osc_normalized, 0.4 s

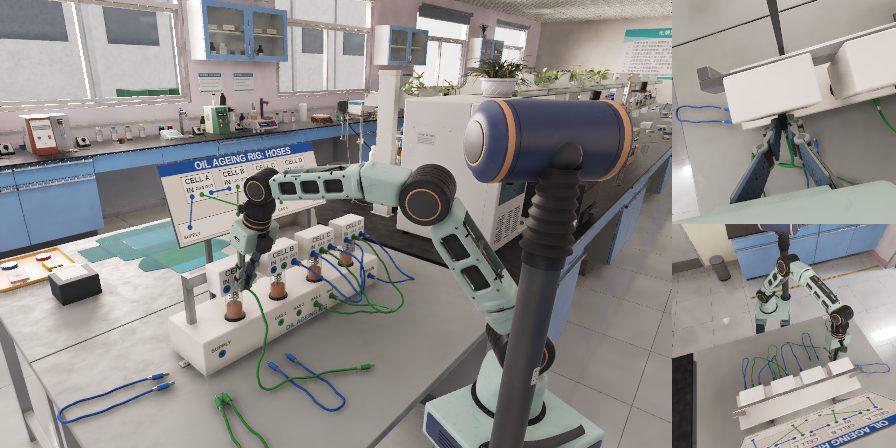R 501 430 223, 31 12 -94, 36 -93 0, 12. Base. Camera -442 663 727, 83 -43 -34, -45 -89 2

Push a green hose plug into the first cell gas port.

[0.015, 0.008, -0.006, 0.000, 0.000, 0.000, 0.67, -0.002, -0.001, 0.001]
